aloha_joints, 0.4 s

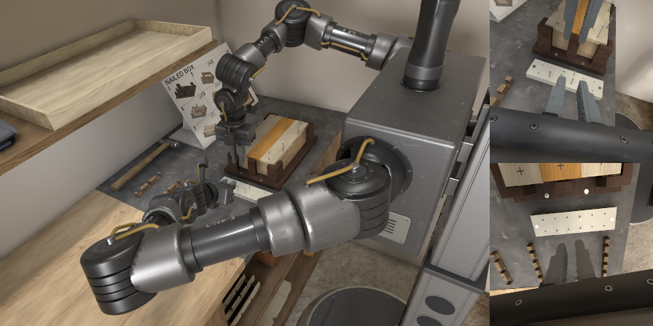R joints 106 -2 -108 90 -69 17 83, 498 13 939, -1 3 -100, -99 -17 1, 14. L joints 83 51 -111 117 -11 6 -111, 476 100 914, 14 -86 -48, -99 -17 0, 18. Torso joints 703. Base. Camera -36 672 1589, 48 -62 -62, -83 -56 -9
[1.451, 0.884, -1.936, 2.048, -0.184, 0.103, -1.942, 0.16, 1.852, -0.032, -1.889, 1.565, -1.213, 0.295, 1.441, 0.12, 0.703, 0.000, 0.000, 0.000]

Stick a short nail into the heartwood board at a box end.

[1.451, 0.893, -1.937, 2.043, -0.185, 0.117, -1.949, 0.16, 1.727, -0.082, -1.974, 1.475, -1.131, 0.201, 1.407, 0.12, 0.704, 0.000, 0.000, 0.000]
